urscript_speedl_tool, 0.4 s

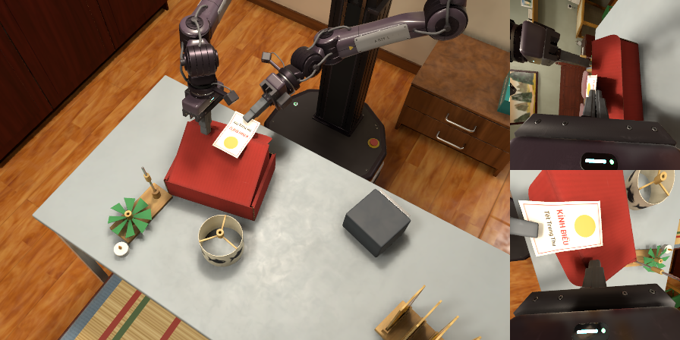R -148 1042 725, -4 98 -22, -52 -21 -83, 0. L -38 1046 761, -73 33 -60, 18 94 29, 0. Base. Camera 1205, -2 87 50, 100 2 0

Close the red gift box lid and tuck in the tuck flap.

speedl(in_tool([0.000, 0.000, 0.000, 0.00, 0.00, 0.00]), a=5) # right
rq_move(255) # right
speedl(in_tool([-0.002, 0.003, -0.002, 0.00, 0.00, 0.00]), a=5) # left
rq_move(255) # left
set_base([0.000, 0.000, 0.000])
